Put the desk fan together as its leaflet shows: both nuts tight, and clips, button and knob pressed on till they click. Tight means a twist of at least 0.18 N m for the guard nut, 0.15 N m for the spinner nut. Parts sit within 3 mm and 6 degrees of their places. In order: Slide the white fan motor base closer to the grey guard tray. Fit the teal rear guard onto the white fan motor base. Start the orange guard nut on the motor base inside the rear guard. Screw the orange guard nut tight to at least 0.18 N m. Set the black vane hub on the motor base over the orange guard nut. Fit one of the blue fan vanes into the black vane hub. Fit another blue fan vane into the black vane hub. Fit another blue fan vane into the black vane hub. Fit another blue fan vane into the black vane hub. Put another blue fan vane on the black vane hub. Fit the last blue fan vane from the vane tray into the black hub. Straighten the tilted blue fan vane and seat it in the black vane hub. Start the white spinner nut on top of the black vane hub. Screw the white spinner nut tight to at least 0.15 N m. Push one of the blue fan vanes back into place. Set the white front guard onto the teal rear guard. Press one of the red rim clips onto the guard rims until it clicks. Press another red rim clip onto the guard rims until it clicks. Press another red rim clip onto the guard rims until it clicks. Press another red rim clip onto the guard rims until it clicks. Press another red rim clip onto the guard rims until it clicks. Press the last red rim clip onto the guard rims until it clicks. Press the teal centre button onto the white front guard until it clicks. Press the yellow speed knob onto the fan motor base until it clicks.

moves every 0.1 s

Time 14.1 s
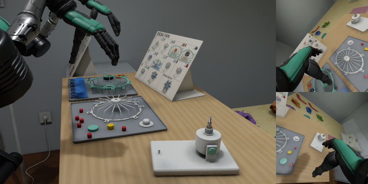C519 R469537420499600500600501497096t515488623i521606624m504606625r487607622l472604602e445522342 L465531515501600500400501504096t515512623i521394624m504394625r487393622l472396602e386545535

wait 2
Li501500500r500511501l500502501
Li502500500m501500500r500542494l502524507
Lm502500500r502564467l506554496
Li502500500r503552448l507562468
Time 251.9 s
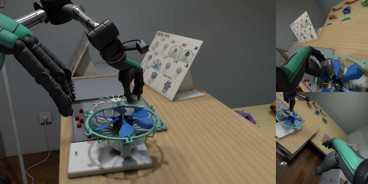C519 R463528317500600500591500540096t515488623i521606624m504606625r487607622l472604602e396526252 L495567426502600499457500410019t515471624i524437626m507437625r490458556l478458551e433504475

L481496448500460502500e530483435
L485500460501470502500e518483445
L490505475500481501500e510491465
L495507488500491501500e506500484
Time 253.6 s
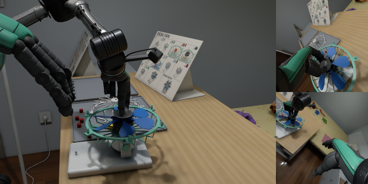C519 R463528318500600500591500540096t515488623i521606624m504606625r487607622l472604602e396526252 L490569411500600500496500400019t515471624i524437626m507437625r490458556l478458551e443499452

hold
L500502500
L500503500
L500504500
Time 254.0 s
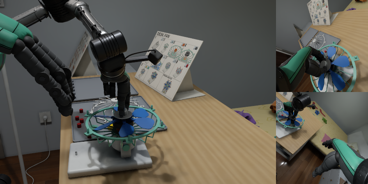C519 R463528318500600500591500540096t515488623i521606624m504606625r487607622l472604602e396526252 L490570412500600500496500400019t515471624i524437626m507437625r490458556l478458551e443500452

L500503500
L500503500t502485496m499508497r500499499
L500503500
L500500500
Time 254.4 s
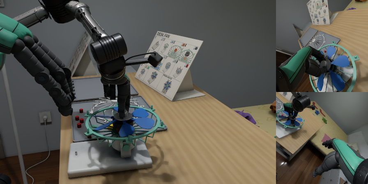C519 R462528318500600500591500540096t515488623i521606624m504606625r487607622l472604602e396526252 L490572412500600500496500400019t515471624i524437626m506437626r490457556l478458551e443501452

hold
hold
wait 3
L500500499500504500500
L500500499500522500500t502483495i498509497m500509496
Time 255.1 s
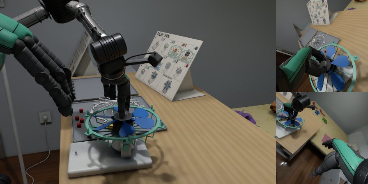C519 R463528318500600500591500540096t515488623i521606624m504606625r487607622l472604602e396526252 L490572412500600500494500400019t515471624i524437626m506437626r490457556l478458551e443500452

L500500499500542500500
L500500500500553500500e481492534
L500500500499555500500
L500500500499555500500e474501543
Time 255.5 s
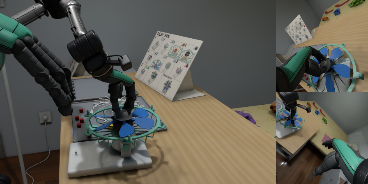C519 R462528318500600500591500540096t515488623i521606624m504606625r487607622l472604602e396526252 L490572412500600500432500426019t516471624i523437626m506437625r490457556l478458551e436498465

L500500500500554500500
L500500500500554500500
L500500500499554500500e470519542
L500500500499553500500
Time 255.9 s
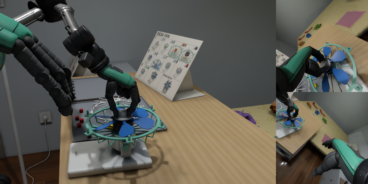C519 R463528318500600500591500540096t515488623i521606624m504606625r487607622l472604602e396526252 L489572411499600500400499495019t516471624i523437625m506438625r490457556l478458551e425503484

L499500500499551499500
L500500500499547499500e484517518
L500500500499544500500
L500500500500543500500e501526508
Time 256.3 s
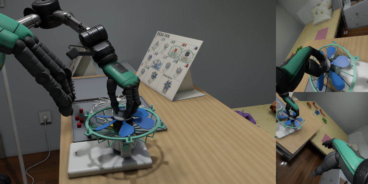C519 R463528318500600500591500540096t515488623i521606624m504606625r487607622l472604602e396526252 L490571412500600499420501560019t516471624i523437625m506438625r490457556l478458551e418510492

Re500499501 L500500500500544499500e508535505
L500500500499546499500e514534498
L501500500499549500500
L501500500500553500500
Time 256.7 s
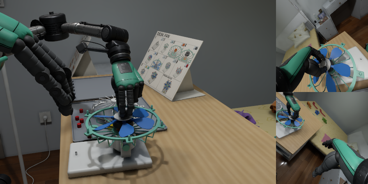C519 R463528318500600500592500540096t515488623i521606624m504606625r487607622l472604602e395526252 L490572412501600499472501596019t516471624i523437625m506438625r490457556l478458551e424523491

L500500500500555500500
L500500500500555500500t499483495m500508497
L500500500500555500500
L500500500500555500500t499485496i499508498m500507498e534501457
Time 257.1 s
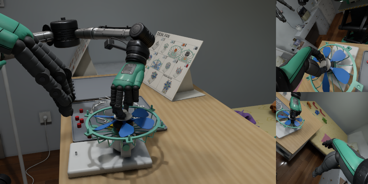C519 R463528318500600500592500540096t515488623i521606624m504606625r487607622l472604602e395526252 L490572412501600498547501588019t516471624i523437626m506438625r490457556l478458551e437527478

L500500499501555500500t500494499i500503499m500503499
L501500499501554500500t501500500i500499500m500500499
Lt501501500m500499500
L500500500502503500500t500502500i499499500m500498500e502496495
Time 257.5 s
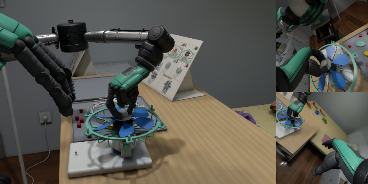C519 R463528317500600500591500540096t515488623i521606624m504606625r487607622l472604602e395526252 L490572411499600497592502540021t518472625i524435626m507437625r490457556l478458551e446527463

L499500501502486500500t499502500i499498500m500498500e496496509
L500500502501482500500t499505500i500495500m500495500r500500501
L500500501501481500500t499507500i500493500m500493500r500501502l500501501
L500499500500480500500t499507500r500502506l500502505
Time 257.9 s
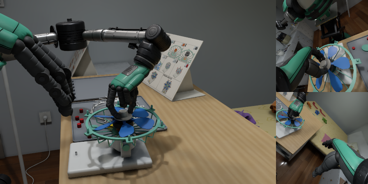C519 R463528318500600500591500540096t515488623i521606624m504606625r487607622l472604602e395526252 L490572412500600499580501559031t516477625i523430626m507432626r490457556l478459551e444527468

L499499500500469500500t499502500i500498500r500501504l500501504e484499526
L499499501500455500500r500501506l501501506
L499498502500446500500r500501505
L499498502500444499500r500501505l501501504e463494540
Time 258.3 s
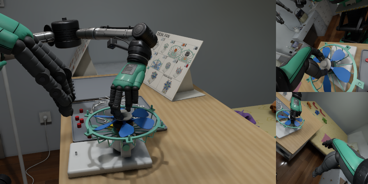C519 R463528318500600500591500540096t515488623i521606624m504606625r487607622l472604602e395526252 L490572412500600499535501594036t515479625i523428626m507428626r490459563l479461557e435527481

L499498501500444499500r500500502l500500502
L499499500500444499500r500500501
L499500499499446499500e471488520
L499499499499450499500
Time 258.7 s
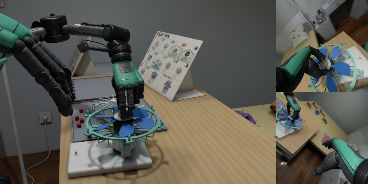C519 R463528318500600500591500540096t515488623i521606624m504606625r487607622l472604602e395526252 L490571412500600499457501590036t515479625i523428626m507428626r490460566l478461559e422523493

L499498499500452499500
L499500499501453499500
L500500500501452499500
L501499500501449499500e517496487
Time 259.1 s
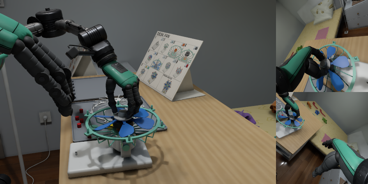C519 R463528318500600500591500540096t515488623i521606624m504606625r487607622l472604602e395526252 L489571412500600499410500544036t515479625i523428626m507428626r490460566l478461559e420519493

L501499499501446499500
L501499499501444500500
L501499499501443500500t500496500i500505500m500504500e537485460
L500499499502443500500t500494500i500507500m500506500
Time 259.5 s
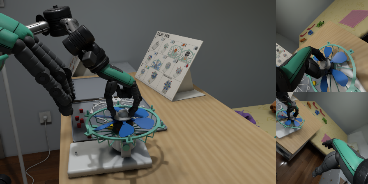C519 R463528318500600500591500540096t515488623i521606624m504606625r487607622l472604602e395526252 L489572411499600498406499467034t515478625i523429626m507429626r490460566l478461559e432515482

L500498499502447499500
L500499500502466500500t500495500i500507500m500506500e520496470
L500499500502486500500t500495500i500507500m500501500
Lt500495500i500502499m500501499
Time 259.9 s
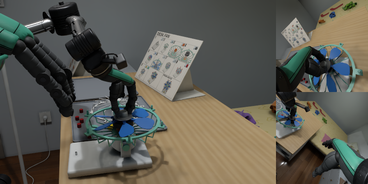C519 R463528317500600500591500540096t515488623i521606624m504606625r487607622l472604602e395526252 L490571411500600499433499426022t515472625i524436626m507434626r490460566l478461559e440513470

Lt500499500i500503499m500503499
L499500500501504500500t500493498i499506498m499507498r500500499l500500499
L499500501500523501500t501487496i498510497m499510497r500500497l501500497
L499500501500543501500t501483494i498511496m499511496
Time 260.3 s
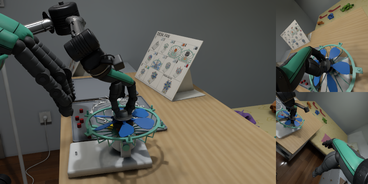C519 R463528317500600500591500540096t515488623i521606624m504606625r487607622l472604602e395526252 L490572411499600500425500434019t516470625i524438626m506435626r490460565l479461558e439514473

L498499502500554500500r500500497e468508541
L498499501500556500500i499510497m500508497r500500497l500500498
L499499501499557500500t499484495l500500498e463511537
L499499502499557500500t498484495r500500497l500499498
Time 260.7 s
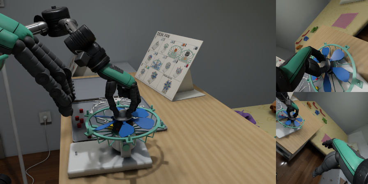C519 R463528318500600500591500540096t515488623i521606624m504606625r487607622l472604602e395526252 L489572411499600501400499506018t517470624i524439625m506436625r490460561l479461555e426517488

L499499502499553499500
L500499502499549500500r500499497l500499498
L501499502499548500500
L501499502498547500500
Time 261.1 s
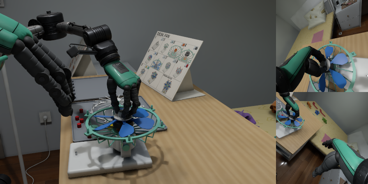C519 R463528317500600500591500540096t515488623i521606624m504606625r487607622l472604602e395526252 L489571412500600501429499571018t517470624i525439626m506436625r491459558l479459553e420522494

L501499502498548500500t498484495r499499498l500499498
L501499501499552500500
L502499501499555500500
L502499501499557500500r500498499
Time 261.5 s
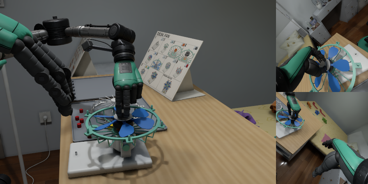C519 R462528318500600500591500540096t515488623i521606624m504606625r487607622l472604602e395526252 L490571412500600500493500600018t516470624i525439626m506436625r490458556l478458551e427527489

L502499500499557501500
L502499500499557501500e537502458
L502499499499557501500t498490497i498506498m500506498e534495454
L501499499500557500500t500498500i500501500m500501500r500501500
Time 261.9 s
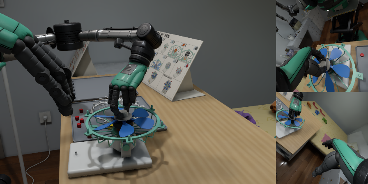C519 R463528318500600500591500540096t515488623i521606624m504606625r487607622l472604602e396526252 L490572412500600499567501574018t516470624i525439626m506436625r490457556l478458551e441528473

L501499498500543500500t500501500i500499500m500499500
L501499499500503500500t500501500i500499500m500498500e503498495
L500499500501466500500t499501500i500498500m500498500e485499526
L499499502501448500500t499502500i500498500m500497500
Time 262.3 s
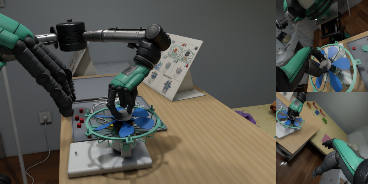C519 R463528317500600500591500540096t515488623i521606624m504606625r487607622l472604602e396526252 L490571412500600500576500565023t517472624i525435626m506434626r490458556l478458551e443527469

L499499501500445500500t499507500i500492499m500494500r500501502l500501501e468500544
L500499501500445499500t499507500i499492499r500501506l501503503
L499499500500444499500t499504500r500500505l500502505
L499500500499444499500i499498500r500501503l500501503e463493533
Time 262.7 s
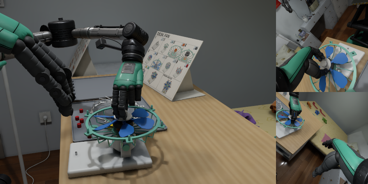C519 R463528317500600500591500540096t515488623i521606624m504606625r487607622l472604602e395526252 L490571412500600501508499600036t515479625i524428625m506428626r490459560l479461554e430527486

L499499501499445499500r500500502l500500502
L499499501500448499500i500501500r500500502l500499503
L499499499500451499500r500500502
L499499499500452499500r500500502
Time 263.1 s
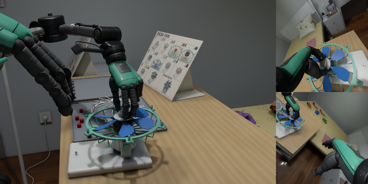C519 R463528318500600500591500540096t515488623i521606624m504606625r487607622l472604602e395526252 L490571412500600500438500578036t515479625i524428625m506428626r490459563l478460557e420523494

L500499499500452499500r500500502l501500501e500487498
L500499500501450499500r500500502
L500499500501447499500t500499500m500501500r500501502l501501501
L500500499501445499500t500494500i500505500m500506500l500501501e529485474
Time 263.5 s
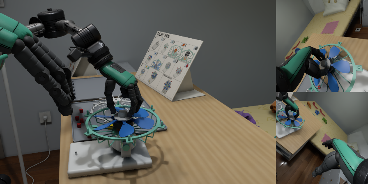C519 R462528318500600500591500540096t515488623i521606624m504606625r487607622l472604602e395526252 L489572412499600499402499519036t515479625i524428625m506428626r490459565l479460559e423519491

L501499499502445499500
L501499500502458499500t500495500m500506500
L500499500502479499500t500495500i500505500m500506500
Lt500495500m500506500
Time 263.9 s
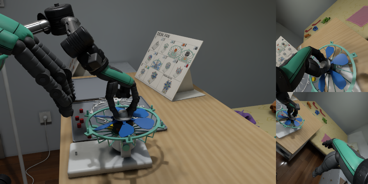C519 R463528317500600500591500540096t515488623i521606624m504606625r487607622l472604602e395526252 L489572412500600500407500462023t515473625i524433625m506435626r490460566l478461559e433515481

Lt499500500i500505500m500501499
Lt499499500i499500500m500503499
L500500500500514500500t500492498i499503499m500506498r500500499l500500499
L500500500500536501500t501485496i499505498m500508497r500500497l501500497e478508524
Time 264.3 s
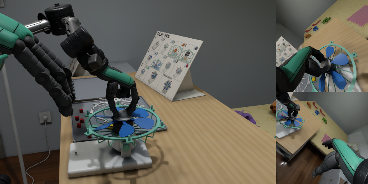C519 R463528317500600500591500540096t515488623i521606624m504606625r487607622l472604602e395526252 L490572412500600501405500468021t515472625i524436625m506436626r490460566l478461559e432515482

L500499501500551501500
L500499501499555500500i499505499r500500497e469512528
L500499500499554500500t500485496i499506499m500508497r500500497l501499497
L501499500499550500500t500483495i499507498m499509497
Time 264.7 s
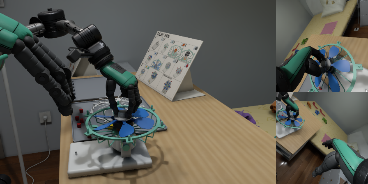C519 R463528318500600500591500540096t515488623i521606624m504606625r487607622l472604602e395526252 L489572412500600501405500532019t517471625i524436625m506437626r490460563l479461557e421520493

L501499500498548500500m499510496r500500497
L501499501498547500500t500482494r500500497l500500498
L501499501499547500500l500500498
L501499500499550500500
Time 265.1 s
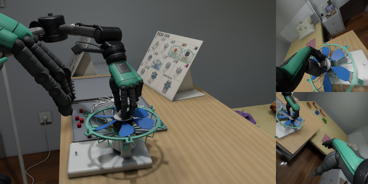C519 R462528318500600500591500540096t515488623i521606624m504606625r487607622l472604602e395526252 L490572412501600500454500589018t517470624i524436625m506437626r491460559l479460553e422524493

L501499500499553501500t498483495i499508498r499499498l500499498
L501499499499555501500
L501499499499556501500
L501499499499557501500r500498499l500499499
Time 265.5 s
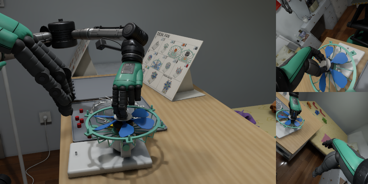C519 R463528318500600500591500540096t515488623i521606624m504606625r487607622l472604602e395526252 L490572412501600499528500596018t517470624i524436625m506437626r490459557l479459551e434529483

L501499499500557501500t498486496i498507498m500508497r500499500e535497454
L500499499500557501500t499494498i499503499m500503499
L500499499500553501500t500501500i501500500m500499500r500501500l500501501e525493455
L500499499500520501500t500501500i501499500r500501500
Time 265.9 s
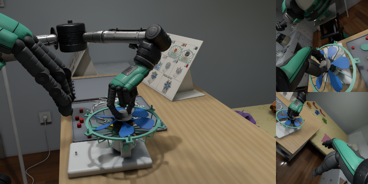C519 R463528318500600500591500540096t515488623i521606624m504606625r487607622l472604602e395526252 L490572412500600498588501547020t517471624i524435625m505436626r490459557l478459551e446528465

L500499500501477500500t500502500i500498500m500498500
L499499501501450500500t500502500i499498500m500498500e477501540
L499499502501442500500t500504500i499496500m500495500r500500501
L499499501500441500500t499506500i499493500m500493500r500501502l500500502e465498545
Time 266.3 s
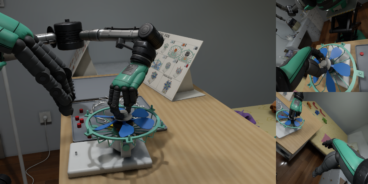C519 R463528318500600500591500540096t515488623i521606624m504606625r487607622l472604602e395526252 L491572412500600500553500585026t517474625i524432626m506433626r490459557l478459552e439528476

L499499500500442500500r500500505l501501505
L498499499500443500500t499503500i500498500r500500504e462491535
L498499500500444499500t499501500m501499499r500500503l500500502
L498499500499447499500r500500502l500500502
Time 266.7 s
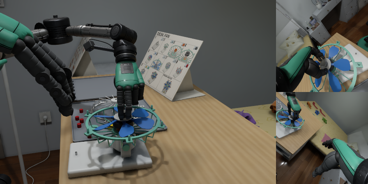C519 R463528318500600500591500540096t515488623i521606624m504606625r487607622l472604602e395526252 L490572412500600500474500597036t516478625i524427626m506428626r490460562l479460556e425525491

L499499499499450499500r500500502
L500499499500452499500r500500502
L500499499501453499500r500500502l500500502
L499500499501452499500r500500502
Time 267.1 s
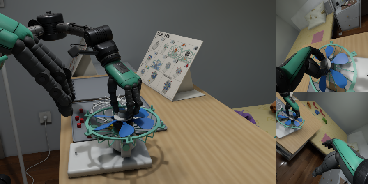C519 R463528318500600500591500540096t515488623i521606624m504606625r487607622l472604602e395526252 L490572412500600500419500558036t515478625i524428626m506428625r490460564l478460558e420522494

L499500499500448499500r500500502
L500499499501444499500
L501498499501442499500
L501499499501442499500t500498500i500502500m500501500l501501501e538486459
